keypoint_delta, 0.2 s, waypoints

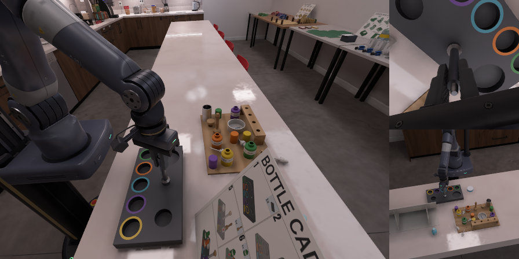R -109 380 318, 0 100 0, -90 0 43, 15. Base. Camera 508, -3 63 77, 100 4 0

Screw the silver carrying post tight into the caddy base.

R501500501472500495527500504 B501500500
